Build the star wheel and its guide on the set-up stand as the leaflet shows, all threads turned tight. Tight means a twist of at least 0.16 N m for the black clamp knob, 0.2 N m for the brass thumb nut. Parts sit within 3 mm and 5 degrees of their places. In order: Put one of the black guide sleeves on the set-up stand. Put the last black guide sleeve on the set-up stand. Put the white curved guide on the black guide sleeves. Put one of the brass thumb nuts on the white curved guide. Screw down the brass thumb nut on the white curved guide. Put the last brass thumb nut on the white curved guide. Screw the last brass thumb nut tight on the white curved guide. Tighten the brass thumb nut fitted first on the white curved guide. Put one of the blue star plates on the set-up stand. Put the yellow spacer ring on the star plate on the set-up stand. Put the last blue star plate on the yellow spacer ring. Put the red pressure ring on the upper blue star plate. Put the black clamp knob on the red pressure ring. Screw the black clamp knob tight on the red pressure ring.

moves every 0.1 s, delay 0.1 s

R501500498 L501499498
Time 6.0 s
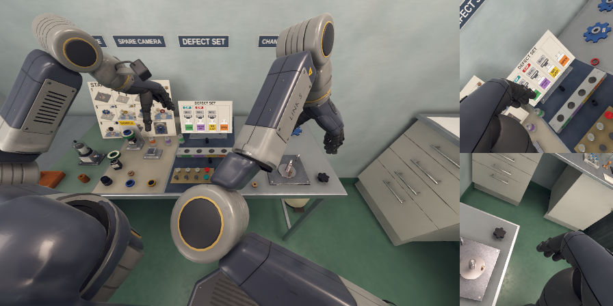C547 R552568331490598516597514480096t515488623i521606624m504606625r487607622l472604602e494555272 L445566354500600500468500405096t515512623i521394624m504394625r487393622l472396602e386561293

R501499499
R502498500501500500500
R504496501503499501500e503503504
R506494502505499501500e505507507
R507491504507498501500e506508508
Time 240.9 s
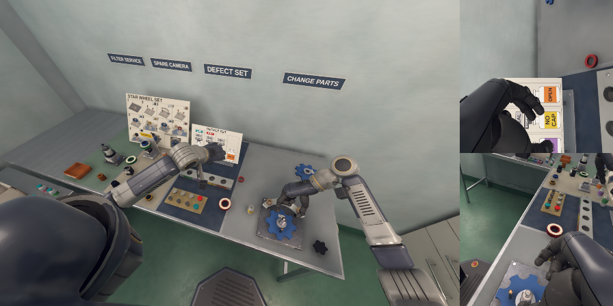C547 R552637307486589457405501532036t515512624i515581626m506544574r490540566l478539560e598613251 L481629364477583552409500459035t515478625i524428625m507428625r490460566l479461560e403606291

R500482499e500482501 L500481499e500482501
R500475499e501478502 L500476498e500478502
R500473498e501477502 L500474498e500477503
R500475498e501478502 L500475499e500478503
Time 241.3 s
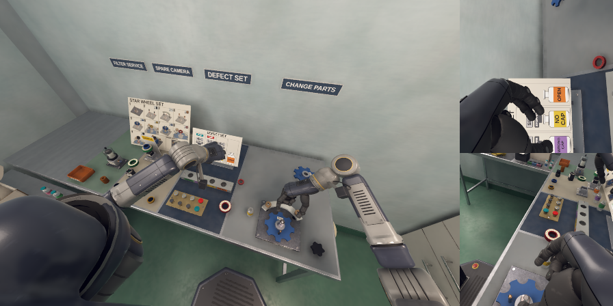C547 R552635307486589458405501532036t515512624i515581626m506544574r490540566l478539560e599613252 L480628364477583552409500459035t515478625i524428625m507428625r490460566l479461560e403606291

R500480499e500479501 L500479499e501480501
R500482499e499480501 L500481499e501480500
R500485499e499481500 L500484499e501481498
R500491499e499487500 L500491499e501488498
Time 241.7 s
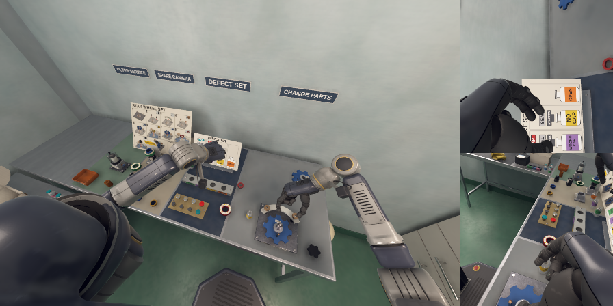C547 R552636307486589457405501532036t515512624i515581626m506544574r490540566l478539560e599613252 L480628364477582552409500459035t515478625i524428625m507428625r490460566l479461560e403606291

hold
hold
hold
R500499499
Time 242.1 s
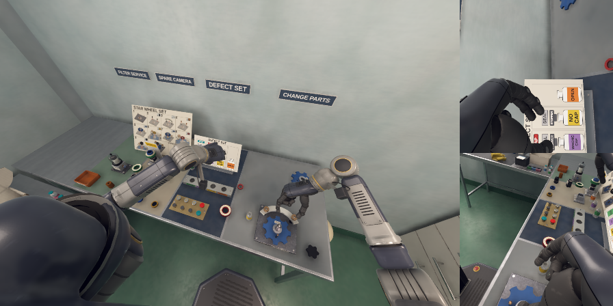C547 R552637307486589457405500532036t515512624i515581626m506544574r490540566l478539560e598613251 L481629364477582552409500459035t515478625i524428625m507428625r490460566l479461560e403606291

hold
B503503504
B509509511
B516516521
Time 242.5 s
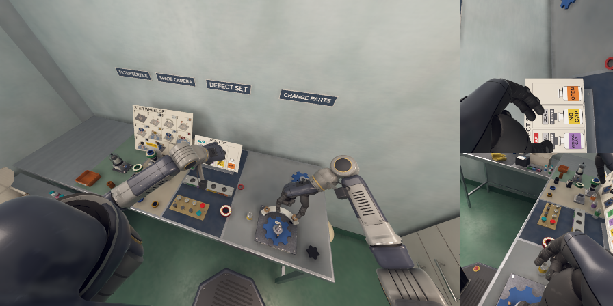C547 R552637308486590458405500532036t515512624i515581626m506544574r490540566l478539560e598613251 L480629364477582552409500459035t515478625i524428625m507428625r490460566l479461560e403606292

B522523531
B528530540
B534537547
B538542553
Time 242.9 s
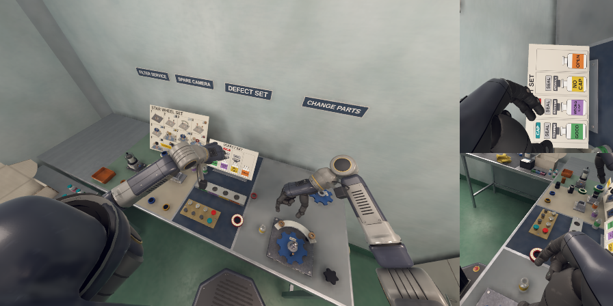C547 R552637308486589458405500532036t515512624i515581626m506544574r490540566l478539560e599613248 L480629365477582552409500459035t515478625i524428625m507428625r490460566l479461560e405605291

B541545557
B543548561
B545550564
B545550565
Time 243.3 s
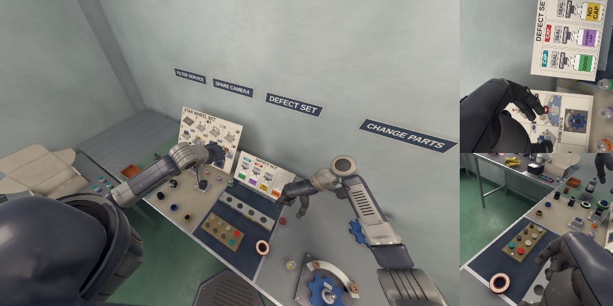C547 R552637307486589458405500532036t515512624i515581626m506544574r490540566l478539560e600613245 L480629364477582552409500459035t515478625i524428625m507428625r490460566l479461560e406605290

B544549563
B542548561
B540545557
B537540552
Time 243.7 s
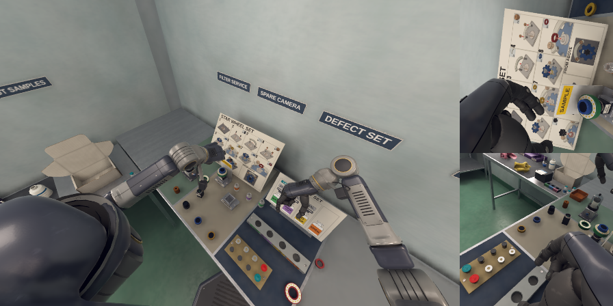C547 R552637307486589457405501532036t515512624i515581626m506544574r490540566l478539560e600613245 L480629363477583552409500459035t515478625i524428625m507428625r490460566l479461560e406605289

B532534545
B526528537
B521522528
B514515520
